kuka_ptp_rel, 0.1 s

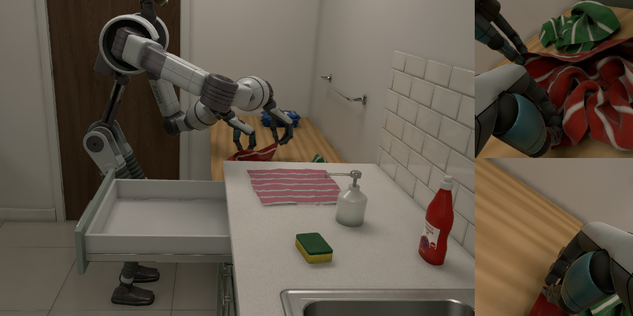R joints 91 41 -90 107 42 -73 75, 706 -84 896, -9 0 -100, 100 -1 -9, 0, tips 22 52 152, 30 70 154, 6 69 153. L joints 34 11 -48 119 -8 -93 44, 544 -82 836, 3 -1 -100, -100 8 -3, 0, tips 22 -53 151, 30 -69 153, 6 -70 153. Torso joints 507. Base. Camera 396 -2076 1503, 6 94 -33, 100 -4 5

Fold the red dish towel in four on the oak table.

L: PTP_REL {A1 0.14, A2 0.23, A3 0.06, A4 0.92, A5 0.13, A6 -0.25, A7 -0.48}
